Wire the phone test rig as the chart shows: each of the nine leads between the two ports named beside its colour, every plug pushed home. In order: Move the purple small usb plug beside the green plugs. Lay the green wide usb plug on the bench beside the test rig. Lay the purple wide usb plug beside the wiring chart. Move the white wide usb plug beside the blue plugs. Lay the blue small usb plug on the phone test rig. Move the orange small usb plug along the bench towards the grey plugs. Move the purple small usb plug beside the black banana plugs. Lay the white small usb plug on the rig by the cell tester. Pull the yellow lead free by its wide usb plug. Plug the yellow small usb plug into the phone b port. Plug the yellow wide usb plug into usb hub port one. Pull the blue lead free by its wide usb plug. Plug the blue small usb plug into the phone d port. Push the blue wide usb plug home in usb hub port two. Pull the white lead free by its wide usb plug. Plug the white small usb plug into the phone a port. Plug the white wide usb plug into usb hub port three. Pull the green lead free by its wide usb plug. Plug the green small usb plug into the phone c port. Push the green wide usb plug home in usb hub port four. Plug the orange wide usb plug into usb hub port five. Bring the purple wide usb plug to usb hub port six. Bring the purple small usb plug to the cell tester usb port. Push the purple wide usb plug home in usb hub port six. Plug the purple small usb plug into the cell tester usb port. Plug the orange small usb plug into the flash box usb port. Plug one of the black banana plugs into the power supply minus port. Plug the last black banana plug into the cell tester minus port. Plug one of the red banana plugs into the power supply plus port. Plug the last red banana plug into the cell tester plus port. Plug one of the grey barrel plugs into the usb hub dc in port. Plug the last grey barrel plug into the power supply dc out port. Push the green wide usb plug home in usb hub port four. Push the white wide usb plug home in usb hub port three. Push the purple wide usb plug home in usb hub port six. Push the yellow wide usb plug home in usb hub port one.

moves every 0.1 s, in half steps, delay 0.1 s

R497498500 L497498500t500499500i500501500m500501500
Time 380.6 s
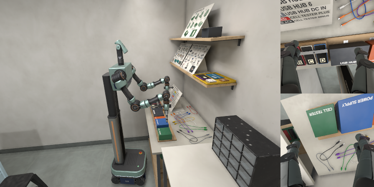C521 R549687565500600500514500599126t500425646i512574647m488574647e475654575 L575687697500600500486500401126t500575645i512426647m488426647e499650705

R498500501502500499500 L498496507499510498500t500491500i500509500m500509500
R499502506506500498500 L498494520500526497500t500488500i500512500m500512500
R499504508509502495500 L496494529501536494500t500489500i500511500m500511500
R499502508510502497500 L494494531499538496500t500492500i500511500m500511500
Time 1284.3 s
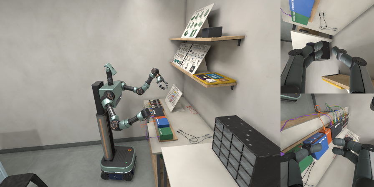C521 R505683561512558580508419558021t500480629i512519630m488518631e430684538 L561637633539571441587493549021t500520645i512482646m488481647e488657687

L494496505 B546438426
B545439428
B545440428
B544441430
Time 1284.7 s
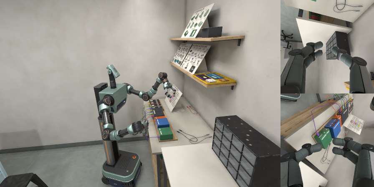C521 R496683511529558576520419555021t500480629i512519630m488518631e418684504 L566637569525571434595493529021t500520645i512482646m488481647e506657638

B541444434
B539447437
B538450439
B537451441
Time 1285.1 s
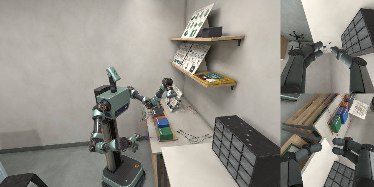C521 R478683467543558569530419550021t500480629i512519630m488518631e400684475 L558637510512571431599492510021t500520645i512482646m488481647e513657589

B534455446
B531460451
B529464456
B525469463
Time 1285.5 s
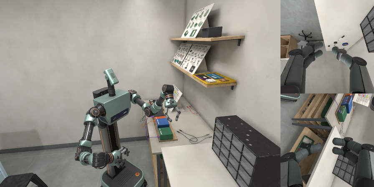C521 R458683435553558562538419544021t500480629i512519630m488518631e382684455 L544637465502571430600492495021t500520645i512482646m488481647e511657549

B520474469
B516480474
B513485480
B509490487
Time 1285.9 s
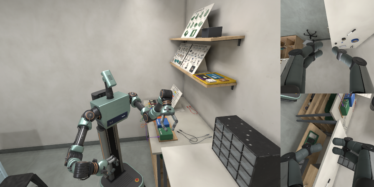C521 R445683419558558557541419541021t500480629i512519630m488518631e369684444 L533637441496571430599492486021t500520645i512482646m488481647e507657525

B504494494
hold
hold
hold
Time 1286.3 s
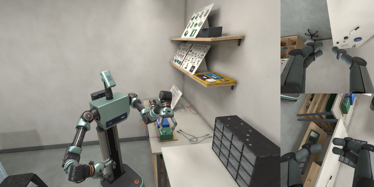C521 R442683416559558556542419540021t500480629i512519630m488518631e366684441 L530637437494571430598492484021t500520645i512482646m488481647e506657519

hold
hold
Li500499500m500499500
Lt500511504i500489503m500489503
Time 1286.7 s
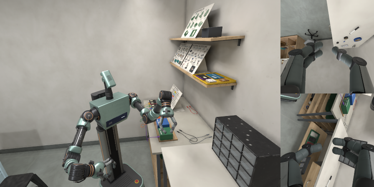C521 R442683416559558556542419540021t500480629i512519630m488518631e366684441 L530637437494571430598492484021t500520645i512482646m488481647e505657519

Lt500527506i500473505m500470505
Lt500543502i500456502m500459502
L501498504t500545496i500456497m500460497
Lm500471495
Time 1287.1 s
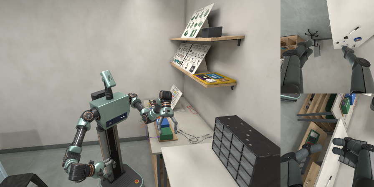C521 R442683416559558556542419541021t500480629i512519630m488518631e366684441 L530636437494571430598492484088t500553651i512448651m488448652e506657519

Lt500514496i500485496
Lt500504498
hold
L508502509500496503500t500495500i500505500m500505500
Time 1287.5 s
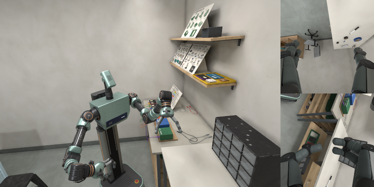C521 R442683416559558556542419540021t500480629i512519630m488518631e366684441 L530636437494571430598492484126t500574646i512427647m488427647e506657519

L530518524501484510500t500488500i500512500m500511500
L555532538503472516500t500488500
L564538546504468520500t500490499i500510499m500509499
L562536547504468520500t500493499i500510499m500510499
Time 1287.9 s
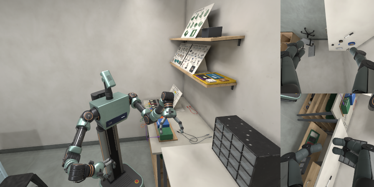C521 R442683416559558556542419540021t500480629i512519630m488518631e366684441 L538641442498572430600500498108t500563646i512438647m488438647e508661521

L559538549504466520500t500495500i500511500m500510500
L555538550503466519500t500495500i500512500m500511500
L553540552503466519500t500494500i500512497m500512499
L552538553503466519500t500492500i500512492m500511495
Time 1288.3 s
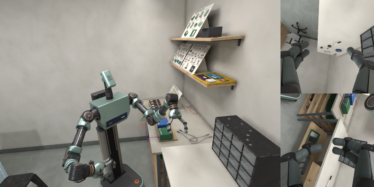C521 R442683416559558556542419540021t500480629i512519630m488518631e366684441 L551650452504573432596515522087t500556646i512452647m488450647e514667528

L550538554505468519500t500492500i500513486m500512489
L549540556505468519500t500491498i500512487m500512485
L545540557504466517500t500491495i500511492m500511489
L542538556503466519500t500491491i500510497m500510494
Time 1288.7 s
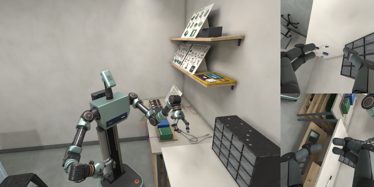C521 R442683416559558556542419540021t500480629i512519630m488518631e366684441 L561658463510576436585526545060t500545644i512469632m488467634e520674536

L539538556503466519500t500490487i500511499m500510498
L537538557504466517500t500489489i500505500
L536538559504466517500t500491493i500505500m500505500
L533536558504466517500t500493497m500505500
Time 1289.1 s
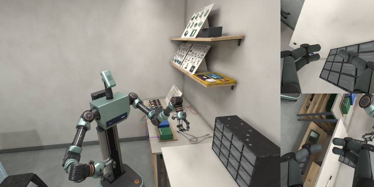C521 R442683416559558556542419540021t500480629i512519630m488518631e366684441 L570667475515580441567535565036t500531631i512479631m488477630e524679546

L531536560504466517500t500495499
L529536559504466517500t500495500
L529536559504466517500m500500499
L526536559504466515500t500495499i500503499m500502499
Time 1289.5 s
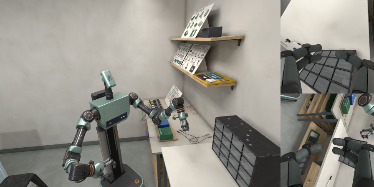C521 R442683416559558556542419540021t500480629i512519630m488518631e366684441 L577675487519583448544540580026t500525629i512481631m488481630e527684555

L524534560504464515500t500495500i500501500m500500501
L521534560504464517500t500497499i500503499m500503500
L520532559504464517500t500500501i500499501m500500501
L517532558504466515500t500499501i500499500
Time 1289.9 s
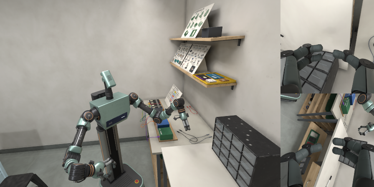C521 R442683416559558556542419540021t500480629i512519630m488518631e366684441 L582683499521587455517542589020t500520629i512483630m488483630e530687566

L517532558504466515500
L516532560503464516500t500499500m500499500
L513528557503464516500
L511526551503468513500
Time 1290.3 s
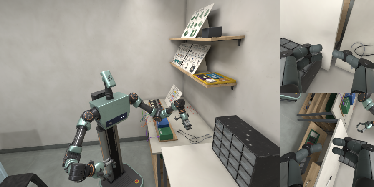C521 R442683416559558556542419540021t500480629i512519630m488518631e366684441 L585690511522590463489540591020t500519630i512482630m488482631e531688576

L504514530
L501504510501496502500
hold
hold
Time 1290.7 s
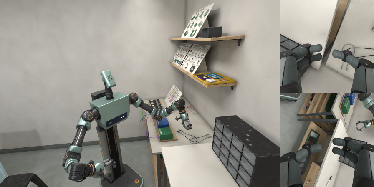C521 R442683416559558556542419541021t500480629i512519630m488518631e366684441 L587693516521592467477538590020t500519629i512482630m488482631e532688582

hold
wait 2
L497498500
hold
hold
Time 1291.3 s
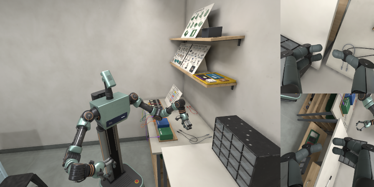C521 R442683416559558556542419541021t500480629i512519630m488518631e366684441 L587693516521592467477538590020t500519629i512482630m488482631e532688581

hold
L503510526502484506500
L508522548503470510500
L509528555503464513500
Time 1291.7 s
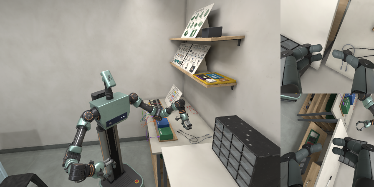C521 R442683416559558556542419540021t500480629i512519630m488518631e366684441 L587694517521592468473537589020t500519629i512482630m488482631e532688582

L508526556503464513500
L506526555504464515500
L505524553504464515500
L505526553504464515500
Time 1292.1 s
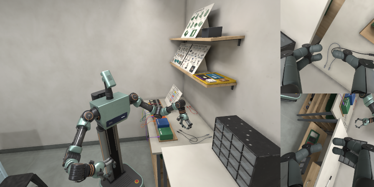C521 R442683416559558556542419541021t500480629i512519630m488518631e366684441 L589700529520595476448531579020t500519629i512482630m488482631e532688591

L504526551503464513500
L503524550505464512500
L503522550505464512500
L503522550505464512500
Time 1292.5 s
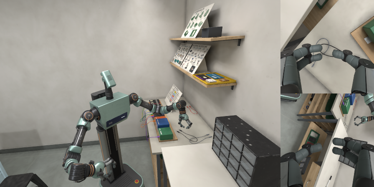C521 R442683416559558556542419541021t500480629i512519630m488518631e366684441 L590705539515597484426522563020t500519629i512482630m488482631e532687600

L500522550505464512500
L498520548505464512500
L498520548505462512500
L500520547505462512500
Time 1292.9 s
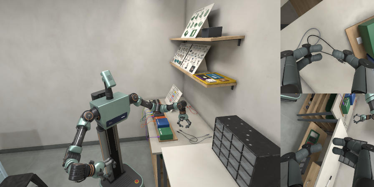C521 R442683416559558556542419541021t500480629i512519630m488518631e366684441 L590710550510599490410513542020t500519629i512482630m488482631e532684607

L499520545505464512500
L497520544505464512500
L496518545506464511500
L496518545506464511500
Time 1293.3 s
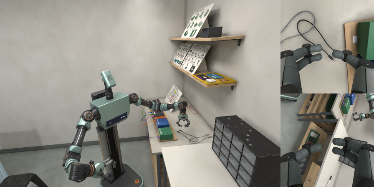C521 R442683416559558556542419541021t500480629i512519630m488518631e366684441 L590715559503600496401504516020t500519629i512482630m488482631e532682612

L495518544506464511500
L496518542505464509500
L495518541506462511500
L495516541506464511500
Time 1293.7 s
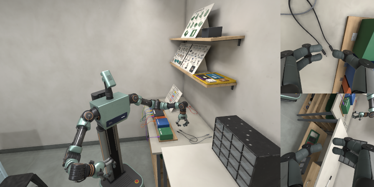C521 R442683416559558556542419541021t500480629i512519630m488518631e366684441 L589719568496600500401496490020t500519629i512482630m488482631e531679617

L494516539506464511500
L494516539505464509500
L494516539505464509500
L492516538505464509500
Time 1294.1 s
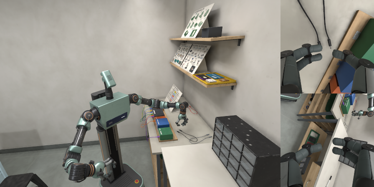C521 R442683416559558556542419541021t500480629i512519630m488518631e366684441 L588723576489599502408490463020t500519629i512482630m488482631e531677621

L493512535505466509500
L495508522504478507500
hold
L498498501
